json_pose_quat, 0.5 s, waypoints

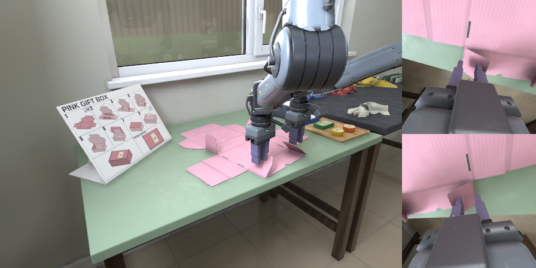R 218 -110 55, 1 0 -100, 0 -100 0, 30. L 218 106 55, 0 1 -100, 0 -100 -1, 29. Base. Camera -254 688 446, 75 -54 -37, -60 -80 -6
{"right": {"position": [0.218, -0.110, 0.055], "rotation": [0.002, 1.000, 0.000, 0.003], "gripper": 0.030}, "left": {"position": [0.218, 0.106, 0.055], "rotation": [0.003, -1.000, -0.002, -0.001], "gripper": 0.029}, "base": [0.000, 0.000, 0.000]}

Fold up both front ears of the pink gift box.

{"right": {"position": [0.218, -0.092, 0.022], "rotation": [0.001, 1.000, 0.000, 0.002]}, "left": {"position": [0.218, 0.088, 0.023], "rotation": [0.001, -1.000, -0.001, -0.001], "gripper": 0.030}}
